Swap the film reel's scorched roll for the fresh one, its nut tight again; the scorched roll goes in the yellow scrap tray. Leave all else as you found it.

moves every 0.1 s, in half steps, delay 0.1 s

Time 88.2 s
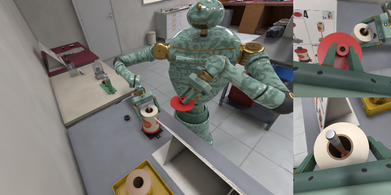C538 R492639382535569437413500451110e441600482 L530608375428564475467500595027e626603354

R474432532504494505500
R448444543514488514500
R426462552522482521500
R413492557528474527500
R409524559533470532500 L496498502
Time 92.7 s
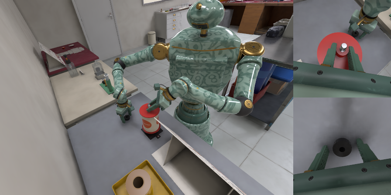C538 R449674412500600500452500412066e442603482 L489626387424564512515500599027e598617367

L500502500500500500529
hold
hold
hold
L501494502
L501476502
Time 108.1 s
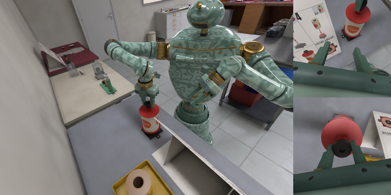C538 R491622384500600500586500449039e447560442 L540608374429570494503512599056e640603355

R500500500500508500490
R501500502500550500490
R501500502500594500500
R501500502500612500500
R500500500500616500500e499508498
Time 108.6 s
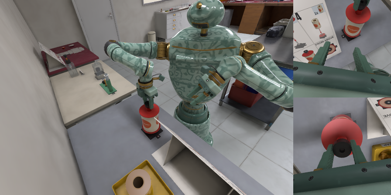C538 R491622384499600500551500414039e447561442 L540608374429570494503512599056e640603355

R500500500500616500500
R500500500500616500500
R499500503500616500500
R499500503500616500500
R501500502500614500500
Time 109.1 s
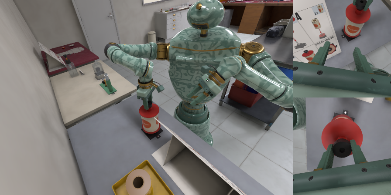C538 R491622384500600500445500416039e446565441 L540608375429570494503512599056e640603354

R500500500500616500500e499506498
R500500500500616500500
R501500502500616500500
R501500502500616500500
R500500500500614500500
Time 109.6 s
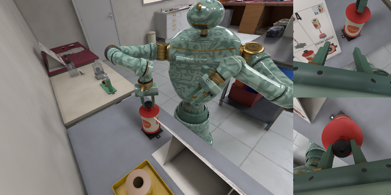C538 R491622384500600499401500513039e445568441 L540608374429570494503512599056e640603354

R500500500502616499500
R500500500502616499500
R501500502500616500500
R501500502500616500500
R501500502500614500500
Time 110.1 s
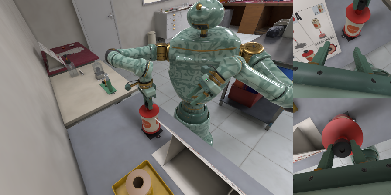C538 R491622384500600500458500591039e445572440 L540608374429570494503512599056e640603354

R500500500500616500500e499512498
R498500501500616500500
R499500503500616500500
R500500500500616500500
R500500500500608500500
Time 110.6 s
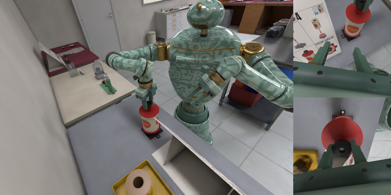C538 R491622384500600500563500578039e445577440 L540608375429570494503512599056e640603354

R500500500500566500500
R500500500500522500500
hold
hold
hold
R501500502500500500513
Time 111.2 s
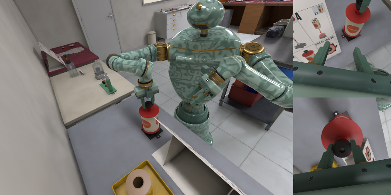C538 R491622384500600500593500536039e445580439 L540608374429570494503512599056e640603354

hold
hold
hold
R500498500500492500500
R500498500500450500500
R501498502500406500500
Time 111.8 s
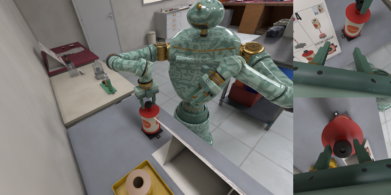C538 R491622384500600500592500538052e445579439 L540608374429570494503512599056e640603354

R501498502498388501500
R501500502498384501500
R501500502500384500500e502474504
R500498500500384500500
R500498500500384500500
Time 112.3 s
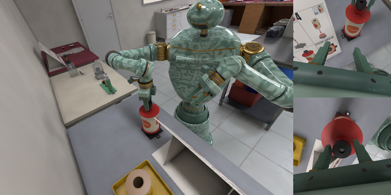C538 R491622384500600500515500599052e445574440 L540608374429570494503512599056e640603354

R501498502500384500500
R501498502498384501500
R501498502498384501500
R500498500500384500500
R500498500500384500500
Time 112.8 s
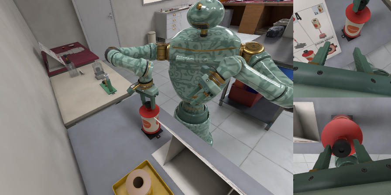C538 R491622384499600500424500565052e445570441 L540608374429570494503512599056e640603354

R501500502500384500500
R501500502500384500500
R503498501499384498500
R502498499499386498500
R500500500500386500500e503482501
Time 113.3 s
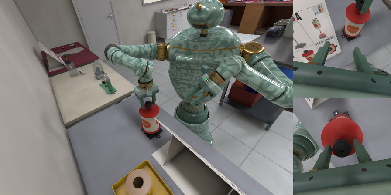C538 R491622384500600500414500450052e446566441 L540608374429570494503512599056e640603354

R500498500498384501500
R501498502500384500500
R501498502500384500500
R500498500500384500500
R501498502500384500500
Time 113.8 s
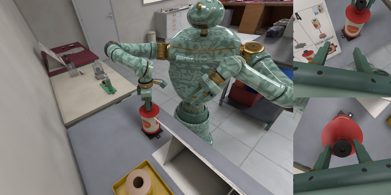C538 R491622384499600500507500400052e447563442 L540608374429570494503512599056e640603355

R501498502500386500500
R501500502500392500500
R500500500500434500500
R500500500500478500500
R501498502
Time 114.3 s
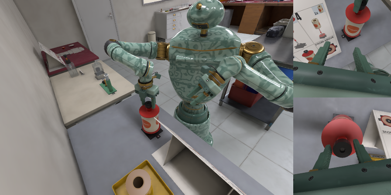C538 R491622384499600500586500448052e447560442 L540608374429570494503512599056e640603354

R501498502
R501498502500502500460
R500500500500502500460
R500500500500500500460
R501500502500500500490
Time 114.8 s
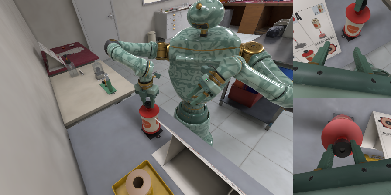C538 R491622384500600500586500450039e447560442 L540608374429570494503512599056e640603354

R501500502500508500490
R500500500500550500490
R500500500500594500500e498504501
R501500502500612500500
R501500502500616500500
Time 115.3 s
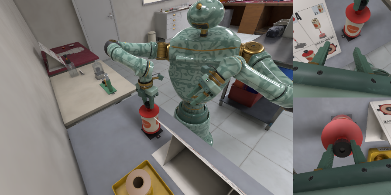C538 R491622384500600500570500428039e447561442 L540608375429570494503512599056e640603354

R498500501500616500500
R498500501500616500500
R501500502500618500500
R501500502500616500500
R499500503502616499500e499508498
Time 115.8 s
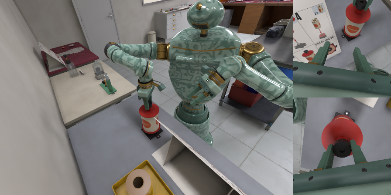C538 R491622384500600499456499410039e446565442 L540608374429570494503512599056e640603354

R498500501502616499500
R501502502503616501500
R501502502503616501500
R501502502502616499500
R501502502500616500500
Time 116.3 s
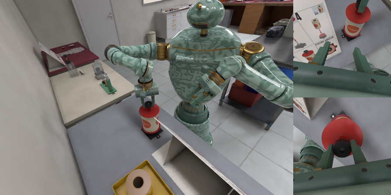C538 R491622384500600500400500501039e445568441 L540608374429570494503512599056e640603354

R501502502500614500500
R501502502502616499500
R501502502502616499500e499508498
R501502502500616500500
R501502502500616500500
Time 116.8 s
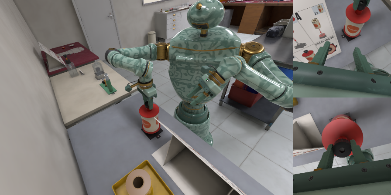C538 R491622384500600500457500590039e445572441 L540608374429570494503512599056e640603354

R500502500502616499500
R500502500502616499500
R501502502500616500500
R501502502500614500500
R500502500500608500500
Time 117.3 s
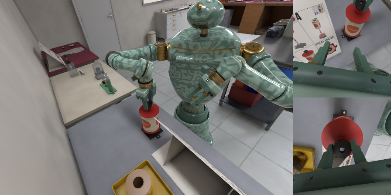C538 R491622384500600500563500578039e445576440 L540608374429570494503512599056e640603354

R500502500500566500500
R500502500500522500500
hold
hold
R500502500500498500513
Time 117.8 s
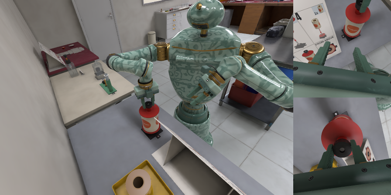C538 R491622384500600500593500536039e445579439 L540608375429570494503512599056e640603354

hold
hold
R501498502
R501498502500492500500
R501498502500450500500
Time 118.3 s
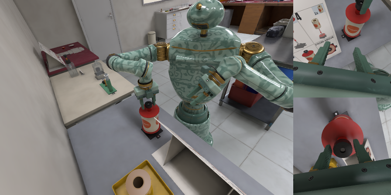C538 R491623384500600500593500536052e445579439 L540608374429570494503512599056e640603354

R500498500500406500500
R500498500498388501500
R501500502498384501500
R501500502500384500500
R500498500500384500500
